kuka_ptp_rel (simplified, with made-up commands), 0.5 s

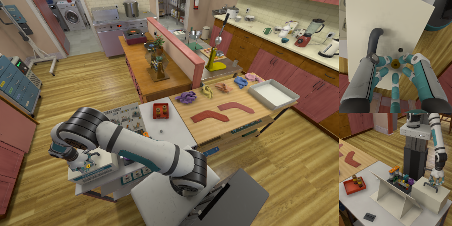R joints -40 55 83 0 42 -90, 529 397 185, -1 0 -100, -64 76 0, 36, tips 0 -26 147, 25 -8 146, 15 21 147, -15 21 146, -25 -8 146. Torso joints 896. Base. Camera 4 143 1018, 50 -40 -77, -62 -79 0

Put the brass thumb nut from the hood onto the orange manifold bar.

PTP_REL {A1 0.04, A2 1.39, A3 -0.45, A4 0.00, A5 -0.94, A6 -0.05}
GRIP(21.1)
SET_thumb({thumb_x 0.0, thumb_y 9.1, thumb_z 0.0})
SET_index({index_x -6.2, index_y 3.1, index_z -0.3})
SET_middle({middle_x -4.6, middle_y -6.5, middle_z -0.3})
SET_ring({ring_x 4.4, ring_y -5.2, ring_z -0.7})
SET_little({little_x 7.3, little_y 3.1, little_z -0.2})
